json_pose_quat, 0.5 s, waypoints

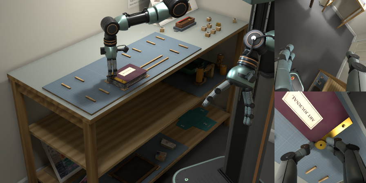R 485 -331 61, 0 0 -100, 22 98 0, 28, tips 0 -23 146, 12 22 146, -12 23 147. L 379 409 282, 55 31 -77, 80 -44 40, 126, tips 0 75 145, 12 -74 147, -12 -74 147. Base. Camera 1074 1240 1008, -36 -77 -53, -91 41 1
{"right": {"position": [0.485, -0.331, 0.061], "rotation": [0.000, -0.108, -0.994, -0.001], "gripper": 0.028, "thumb": [0.000, -0.023, 0.146], "index": [0.012, 0.022, 0.146], "middle": [-0.012, 0.023, 0.147]}, "left": {"position": [0.379, 0.409, 0.282], "rotation": [0.029, 0.780, 0.528, 0.335], "gripper": 0.126, "thumb": [0.000, 0.075, 0.145], "index": [0.012, -0.074, 0.147], "middle": [-0.012, -0.074, 0.147]}, "base": [0.000, 0.000, 0.000]}

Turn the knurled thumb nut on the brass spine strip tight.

{"right": {"position": [0.487, -0.330, 0.062], "rotation": [0.002, 0.441, -0.898, 0.000]}, "left": {"position": [0.380, 0.409, 0.282], "rotation": [0.030, 0.780, 0.528, 0.336]}}
